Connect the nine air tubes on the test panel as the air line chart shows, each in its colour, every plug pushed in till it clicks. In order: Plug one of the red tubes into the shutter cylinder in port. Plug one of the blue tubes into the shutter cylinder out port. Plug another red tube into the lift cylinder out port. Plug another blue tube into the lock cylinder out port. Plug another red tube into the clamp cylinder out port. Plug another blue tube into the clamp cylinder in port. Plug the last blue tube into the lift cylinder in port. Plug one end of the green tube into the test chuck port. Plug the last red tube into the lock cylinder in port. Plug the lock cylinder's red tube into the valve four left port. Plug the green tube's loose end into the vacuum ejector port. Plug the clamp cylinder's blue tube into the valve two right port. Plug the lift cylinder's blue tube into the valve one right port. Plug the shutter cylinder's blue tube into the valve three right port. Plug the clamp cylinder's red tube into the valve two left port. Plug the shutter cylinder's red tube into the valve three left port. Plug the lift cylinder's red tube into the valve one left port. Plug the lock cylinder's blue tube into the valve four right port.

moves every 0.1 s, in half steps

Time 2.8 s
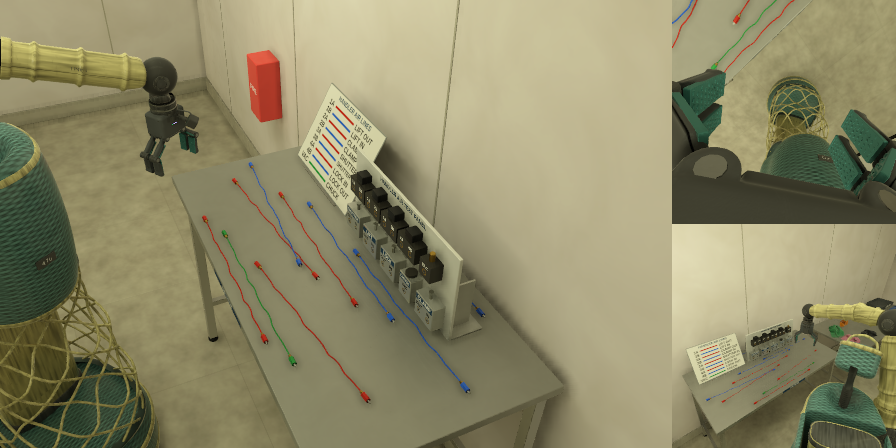C538 R397730605499600500447500415112e288644560

B503500507
B506500517
B509500527
R503502501 B513500537
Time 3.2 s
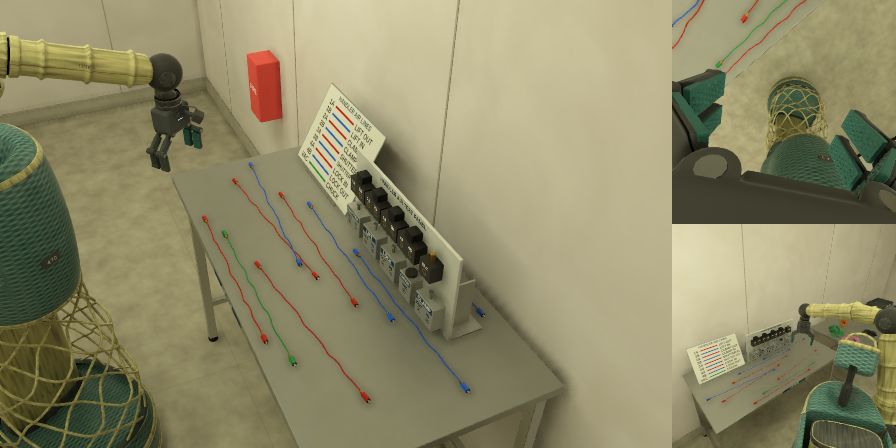C538 R399730612499600500453500412112e293644560

B516501546
B519501554
R501500502 B522501561
B524501567
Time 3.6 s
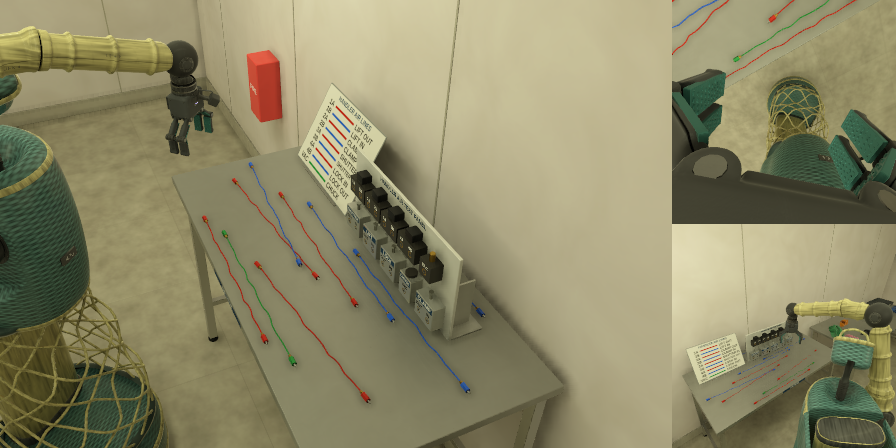C538 R405730628499600500466500406112e308644562

R501500502 B526502572
B527502577
R501502504 B528502578
B529502579
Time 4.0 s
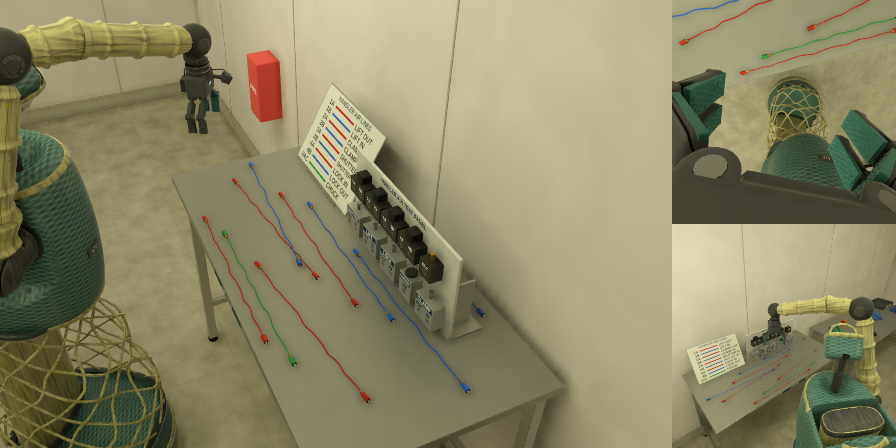C538 R408730655499600500488500401112e329644569

B529502580
B528502578
B527502576
B525502571
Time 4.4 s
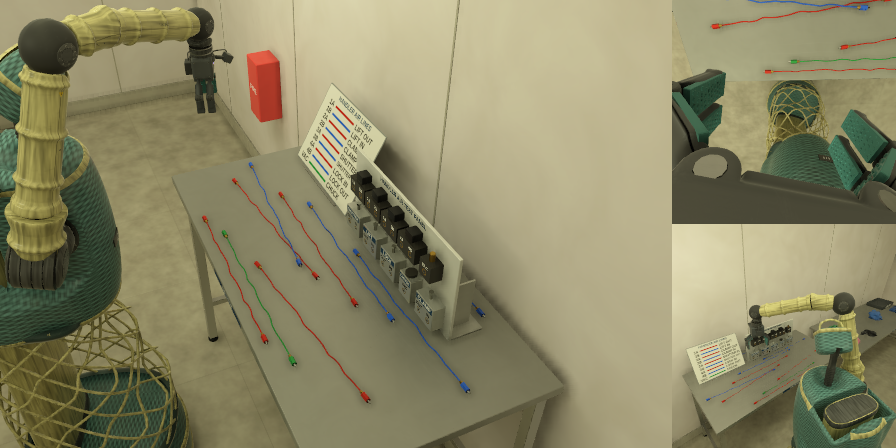C538 R405730684499600500512500401112e349644581

B524502565
B521502558
B518501551
R497498499 B516501543
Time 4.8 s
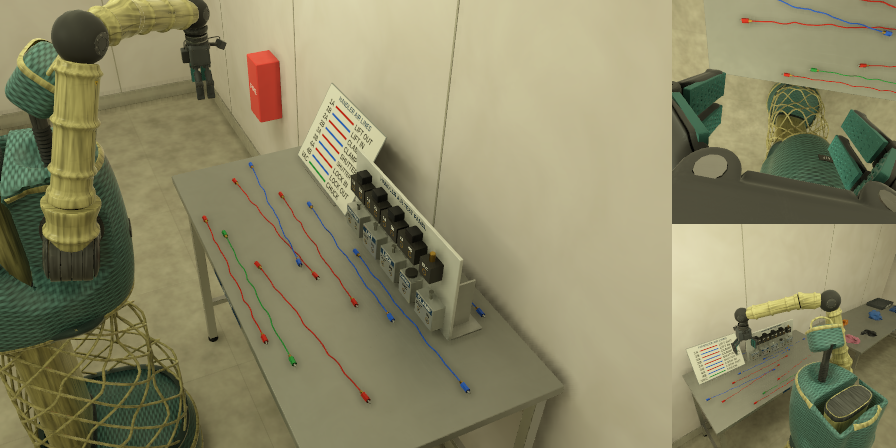C538 R398730706499600499531500405112e362644593

R499498496 B513501534
B508501524
B505501514
R499498496
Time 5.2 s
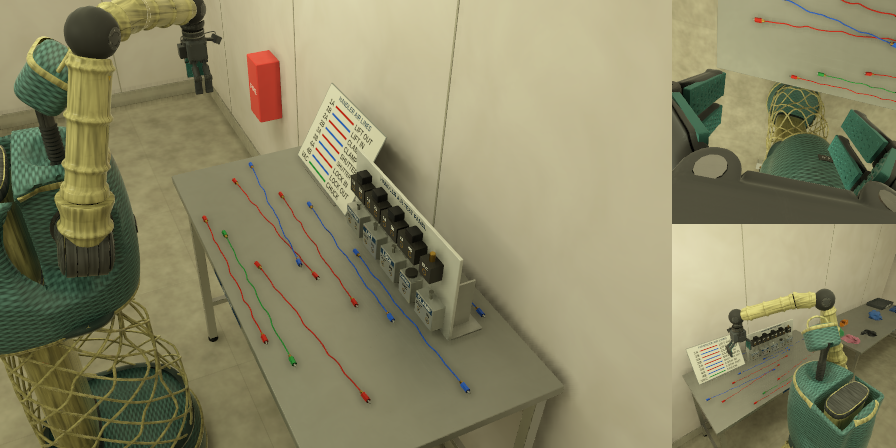C538 R395730712499600499537500407112e367644598

hold
hold
hold
R499500503
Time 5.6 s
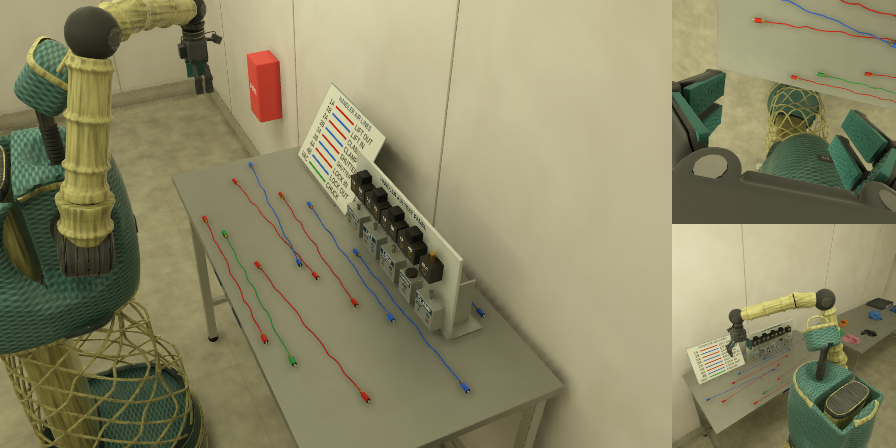C538 R395730712499600500537500407112e367644598

hold
hold
hold
R514518485500508500460e533502485 B500500500
R530538470500516500460e570506468
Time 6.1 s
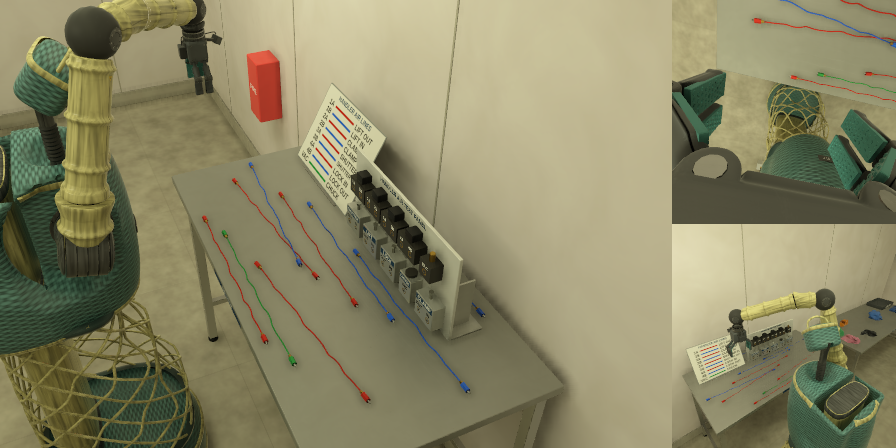C538 R396731711500600499535500406107e370644597

R552560450500526500460e600514452
R564574436500532500460e622524441
R566582431500536500461e616530441
R567584433500536500500e571520453
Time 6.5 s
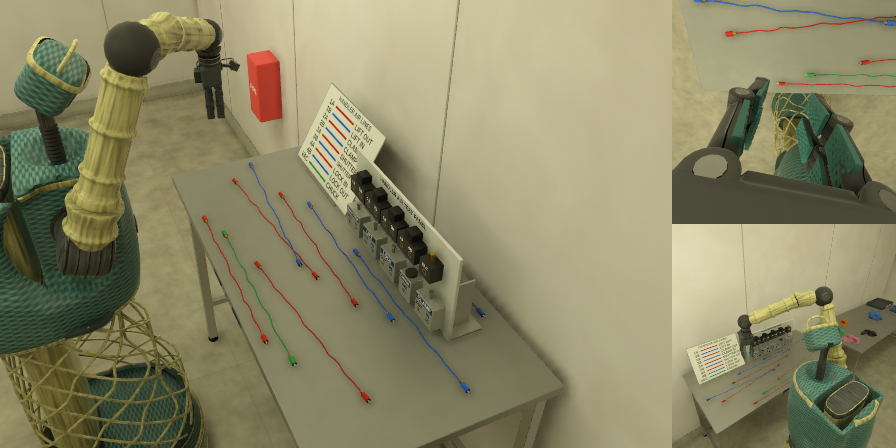C538 R409746698500600500513500401031e393649586

R565584433500536500500e530506468
R564584432500536500500e514500477
R566582431500536500500e511502482
R570584430499538498500e511504488
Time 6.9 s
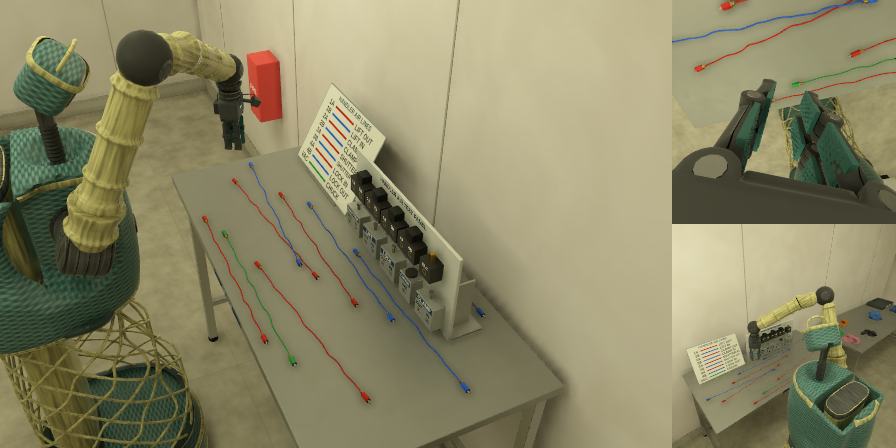C538 R421763685499600500489500401029e399650580

R570584430499538498500
R566582431499536498500
R566582431499536498500
R566584431499536498500e525514507
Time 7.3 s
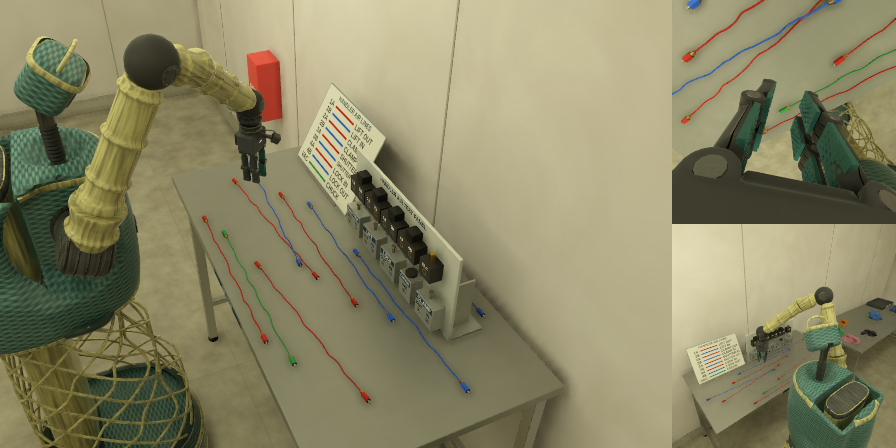C538 R438783668499600500458500409029e403652580

R568584430499536498500
R568584430499536498500
R566584431499536498500
R568584430499536498500e541526518
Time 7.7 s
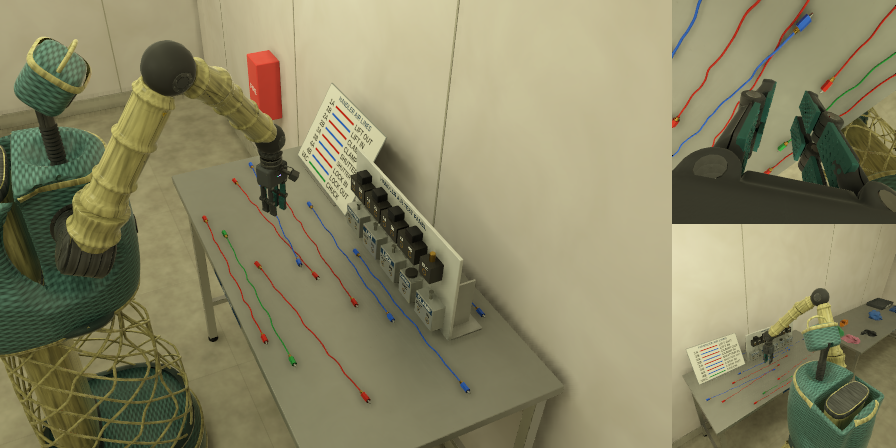C538 R453802653499600500435500424029e411657582

R570584430499536498500e547532517
R569582432499534498500e544534526
R562572439499528498500e539532525
R556562445499522498500e540532515
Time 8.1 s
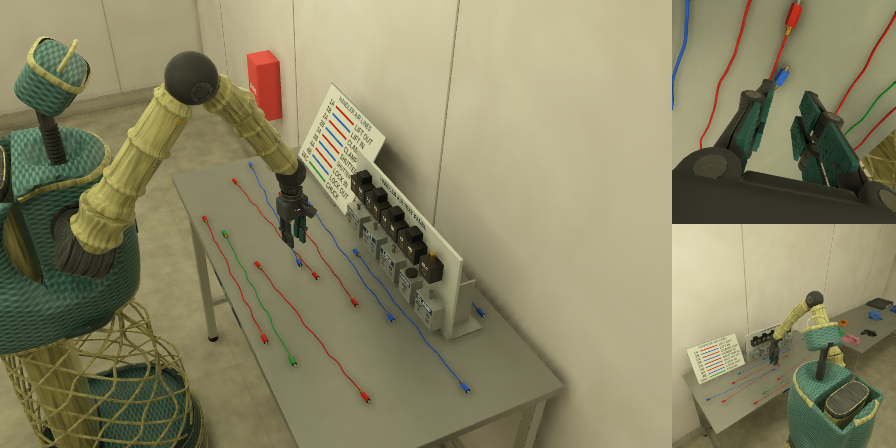C538 R468820639499600501418500442029e422664585

R550550451499514498500e538530501
R541538458e534526494
R530526470e523518493
R519516481e516512497
